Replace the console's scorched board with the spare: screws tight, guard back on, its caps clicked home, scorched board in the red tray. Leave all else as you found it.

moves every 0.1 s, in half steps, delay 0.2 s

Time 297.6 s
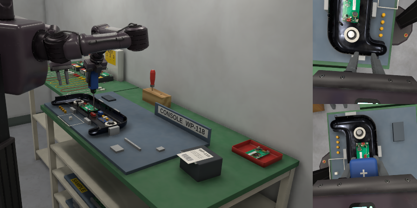C520 R422620663474591532579500562042e484550582 L379635688521594473421500439030e302543671

hold
hold
hold
hold
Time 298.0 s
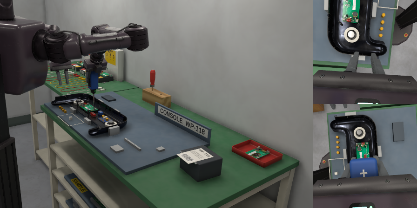C520 R422621663475591533579500562042e484550582 L379635688521594473421500439030e302543671

hold
hold
hold
hold
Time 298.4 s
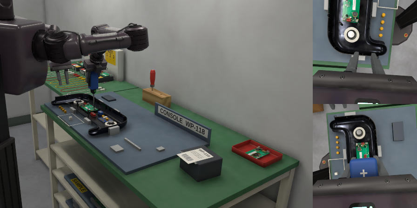C520 R422621663475591533579500561042e484550582 L379635688521594473421500439030e302543671

hold
hold
hold
hold
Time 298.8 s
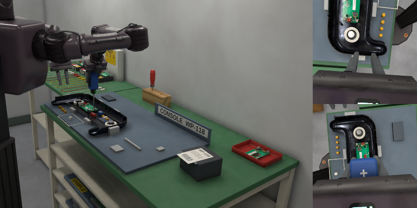C520 R422621663475591533579500561042e484550582 L379635688521594473421500439030e302543671

hold
hold
hold
hold
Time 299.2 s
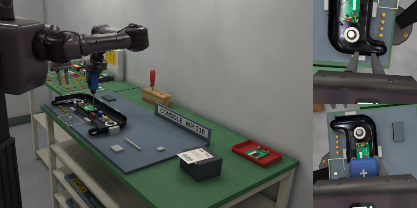C520 R422621663474591533579500562042e484550582 L379635688521594473421500439030e302543671

hold
hold
R500504497
R500496497
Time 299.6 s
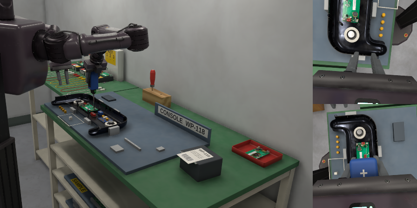C520 R422621663474591533578500562042e484550582 L379635688521594473421500439030e302543671

R499494499501500501500
hold
R497492497501498499500
R497490497501498499500
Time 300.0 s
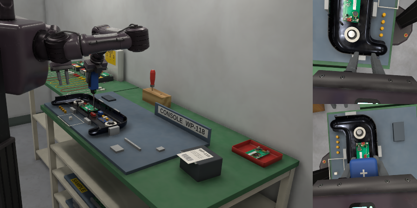C520 R422621663474591533578500562042e484550581 L379635688521594473421500439030e302543671

R497486497
R497486497500498500500
hold
hold
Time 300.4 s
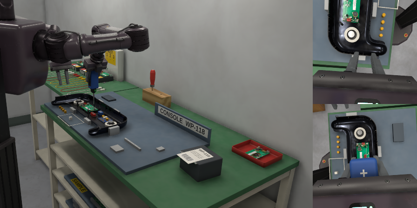C520 R422619663474591533578500563042e484550580 L379635688521594473421500439030e302543671

hold
hold
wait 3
R497498497500504500500
R497500497500506500500
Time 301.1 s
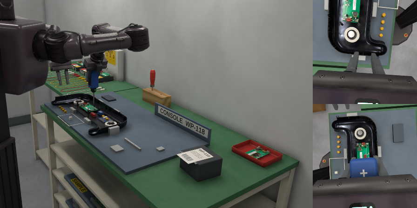C520 R422619663473591533577500563042e484550580 L379635688521594473421500439030e302543671

R497502497500504500500
R499506499
R497516500
R497522500
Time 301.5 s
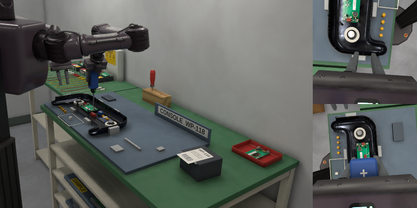C520 R422620663474591533579500561042e484550580 L379635688521594473421500439030e302543671

R496518498
hold
hold
hold
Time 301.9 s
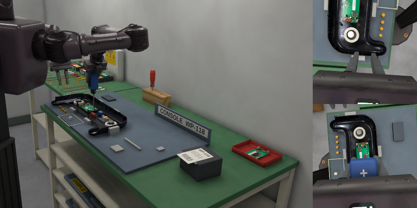C520 R422621663475591533579499562042e484550581 L379635688521594473421500439030e302543671

hold
R497518497501502501500
hold
hold
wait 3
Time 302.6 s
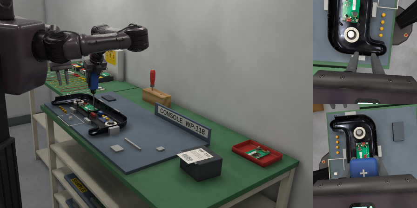C520 R422621663475591533579499562042e484550582 L379635688521594473421500439030e302543671

R499508499
R500498497
R500496497501500501500
R499494496501498501500e499492499
hold
R497492497501498499500
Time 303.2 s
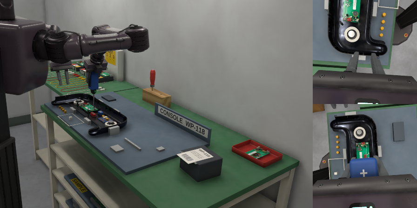C520 R422621663474591533578500562042e484550581 L379635689521594473421500439030e302543671

R496486498
R496484498
R497490497
hold
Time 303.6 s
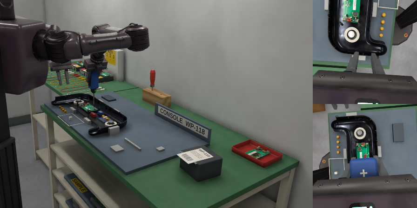C520 R422619663474591533578500563042e484549580 L379635688521594473421500439030e302543671

hold
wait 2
R496482498
R499462499
R503438500500502500500
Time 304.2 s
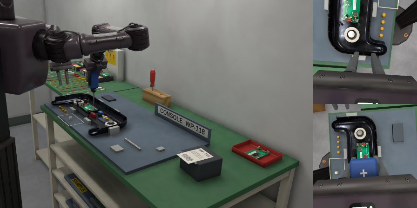C520 R422619663474591533578500563042e484549580 L379635688521594473421500439030e302543671

R513424505500508500500
R539438518500524500500
R570462531500542500500
R596482542500554500500
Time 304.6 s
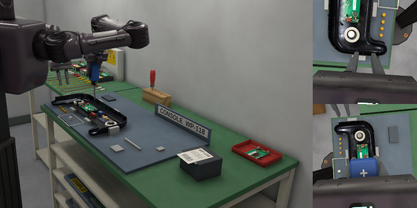C520 R424607663474591534580500561042e484546579 L379635688521594473421500439030e302543671

R609494547500560500500e498496504 L499500496
R611498547501564499500e495492513 L505502482501500501500
R610496545500566497500e493492525 L510504464506500503500
R609496544499564499500e492490532 L520506433508500506500
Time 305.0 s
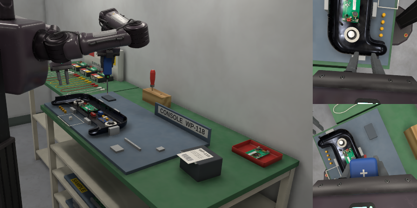C520 R444602672488591541597501526042e484545578 L379635688521594473421500439030e302543671

R609496544501564499500e489490541 L530508406512500508500
R612496541501564499500e485490546 L537512392514500509500
R610498540501564499500e479490560 L540514387514500512500
R610496542500566497500e470488571 L538514385514500512500
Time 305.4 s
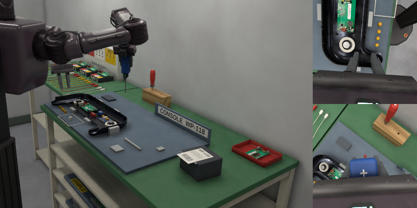C520 R469602683510591541597500477042e482543584 L384637674516596479421500439030e304543671

R607496542500564497500e463490581 L538512385515500510500
R595496540501552499500e459494582 L537512387515500510500
R583498537501540499500 L535514391512500510500
R574498538500526497500 L529520411511500509500
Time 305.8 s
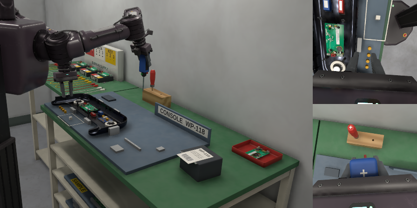C520 R495602693528591531574500433042e477541597 L394640649508599490421500439030e320543669

R564502539499512499500 L519528436508500506500
R545506534e429518579 L510538461506500503500
R529508525e437524564 L502544479
R512508513e457528545 L500538489
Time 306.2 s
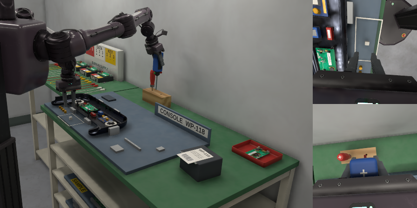C520 R513603701533591524558500419042e465542615 L401645629501600499421500439030e340546662

R499512501501500499500 L497526494500500500500
R496510493501500499500 L499514496
hold
hold
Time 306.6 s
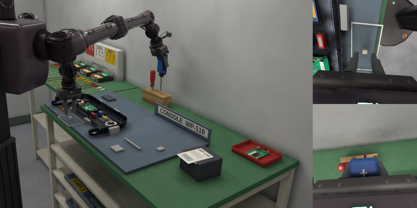C520 R517607706534591524558500419042e457546623 L401654627500600500421500439030e345551660

hold
hold
hold
R495498488 L497510500
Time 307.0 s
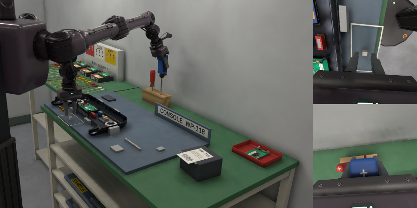C520 R518607706534591525558500419042e458546622 L402654627500600500421500439030e345551660

R496500484 L497524500
R496512487 L497526497
R495528491 L499520499
R495544494 L497510500e504500496
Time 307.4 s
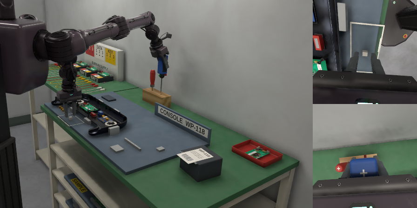C520 R518608705535591525558500419042e460545621 L402657627500600500421500439030e346553660

R493554495
R493554495 L497498497
R495546494
R495532494
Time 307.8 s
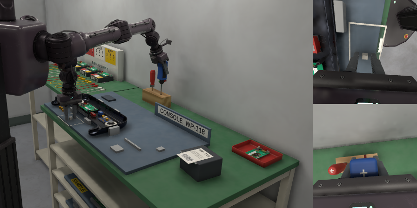C520 R518618705535591525558500419042e462550620 L402660627500600500421500439030e346554659

R495516494
R495506494
hold
hold
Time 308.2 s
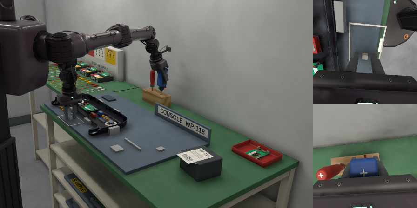C520 R518626705534591525558500419042e463554620 L402660627500600500421500439030e346553659

R495498494500500500520 L497498500500500500470
hold
hold
L499500499
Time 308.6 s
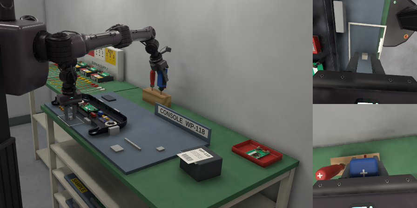C520 R518626705534591525558500419042e463554620 L402660627500600500421500439030e346554659

hold
hold
hold
hold
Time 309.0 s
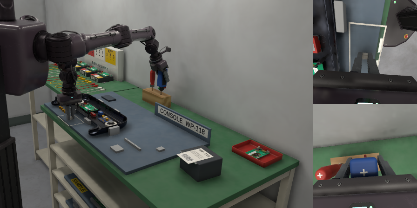C520 R518626705534591525558500419062e463554620 L402660627500600500421500439013e346554659

R492490494 L497492497
R488476490 L497480497
R479452484e513468482 L497460500
R470430473 L497440500
R462426467500496500500 L501432507
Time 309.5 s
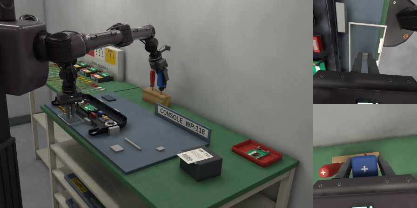C520 R516623704534591525558500419062e464553618 L402657627500600500421500439013e346552659

R455438460497490500500 L508438526
R448466447494476500500 L519456553
R436500428491460503500 L529480582
R427522415490450504500 L536494598
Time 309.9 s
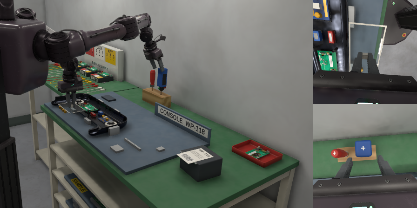C520 R508609697533591526563499423062e471543608 L403643631500600500421500439013e343545660

R420530405489444502500 L539498603
R416532401489440502500 L535500596
R413532400489438502500 L525504577e523506487
R412534399489438502500 L516512556e523510487
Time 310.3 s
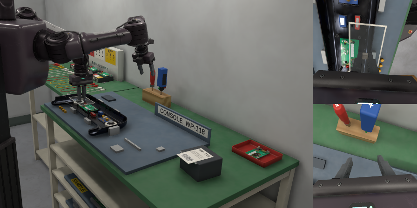C520 R492614677521593530588495453062e482545586 L412642653499600499421499439013e343544660

R412534396489438502500 L510524534
R413534398487438504500 L504530516
R415534396486438502500 L500526506
R418534399487440501500 L497518500
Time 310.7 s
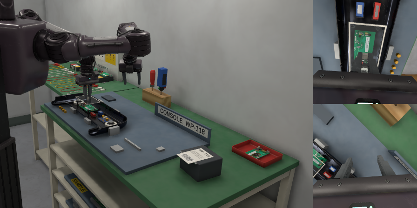C520 R473621655506596529600494498062e486552566 L416646664500600500421499439013e347546658

R420532405489444502500 L497508497
R428526414490450504500
R442522428491458503500
R458516446493468501500
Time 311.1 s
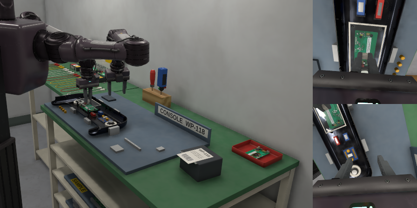C520 R456628634495598521591496542062e485558553 L416650665500600500421500439013e348549658

R473510465493480501500
R482506481496488501500
R490502493
hold
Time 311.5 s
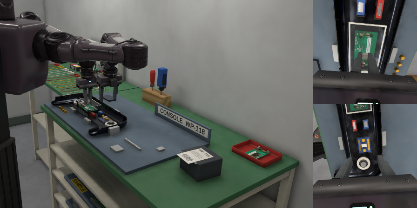C520 R448632624490598514580499560062e484560547 L416650665500600500421500439013e348549658

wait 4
R499496499
hold
hold
L496500498
